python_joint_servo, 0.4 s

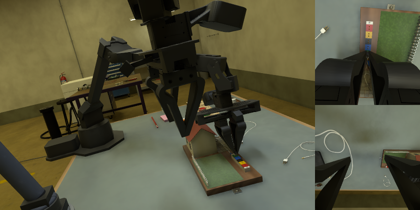R joints 61 10 81 -1 88 62, 264 -111 1007, 2 1 -100, 2 100 1, 66. L joints 47 41 63 7 71 129, 421 53 843, -2 -15 -99, -100 9 1, 4. Camera 196 -403 1109, 14 96 -24, 96 -20 -22
right.servo_j([1.062, 0.169, 1.411, -0.017, 1.543, 1.080])
right.gripper.move(0.066)
left.servo_j([0.815, 0.713, 1.099, 0.123, 1.239, 2.257])
left.gripper.move(0.004)

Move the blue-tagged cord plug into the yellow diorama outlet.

left.servo_j([0.815, 0.701, 1.074, 0.124, 1.266, 2.266])
left.gripper.move(0.000)
